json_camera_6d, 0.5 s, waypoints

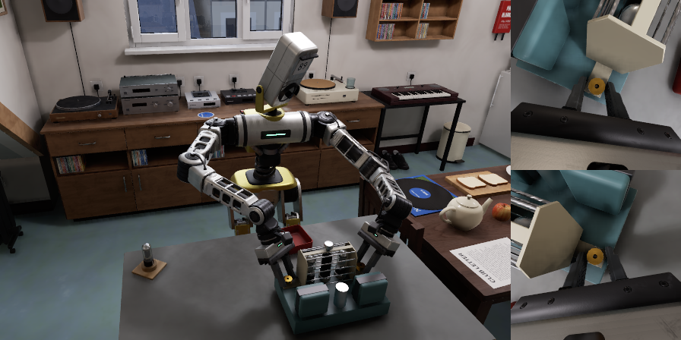R 90 312 1079, 36 93 11, -67 33 -67, 32. L 321 288 1133, -45 87 20, -47 -42 78, 32. Base. Camera 856, 1 -88 -47
{"right": {"position": [0.090, 0.312, 1.079], "rotation": [0.654, -0.165, -0.738, -0.668, 0.334, -0.666], "gripper": 0.032}, "left": {"position": [0.321, 0.288, 1.133], "rotation": [-0.759, -0.260, -0.597, -0.468, -0.420, 0.777], "gripper": 0.032}, "base": [0.000, 0.000, 0.000]}

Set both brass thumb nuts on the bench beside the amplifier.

{"right": {"position": [0.090, 0.312, 1.078], "rotation": [0.824, -0.291, -0.486, -0.338, 0.437, -0.834], "gripper": 0.000}, "left": {"position": [0.319, 0.288, 1.134], "rotation": [-0.548, -0.133, -0.826, -0.771, -0.302, 0.561], "gripper": 0.000}, "base": [0.000, 0.000, 0.000]}
